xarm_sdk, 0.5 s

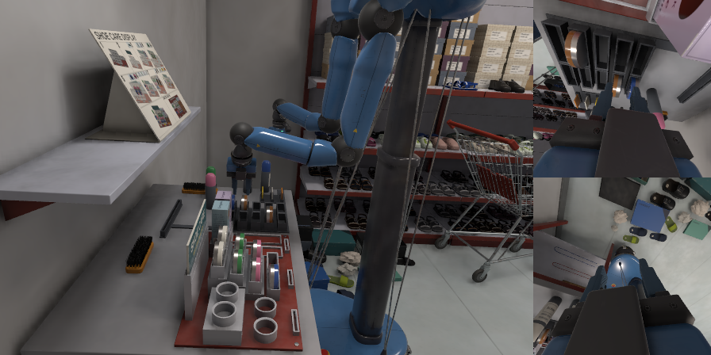R 294 -484 927, 1 0 -100, -79 -62 -1, 59. L 437 104 950, 0 -30 -95, 100 0 0, 34. Base. Camera 381 1239 1421, -2 -94 -35, -100 0 5
right.set_servo_cartesian([294.3, -483.7, 926.7, -179.4, -0.2, -52.0])
right.set_gripper_position(538)
left.set_servo_cartesian([436.7, 103.9, 950.0, -179.7, 17.5, 90.1])
left.set_gripper_position(304)
base.move(0.0, 0.0, 0.0)

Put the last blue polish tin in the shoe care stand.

right.set_servo_cartesian([294.5, -483.9, 926.5, -179.4, -0.2, -52.0])
left.set_servo_cartesian([474.1, 40.6, 928.6, -180.1, 19.5, 89.9])
base.move(0.1, 0.0, 0.0)
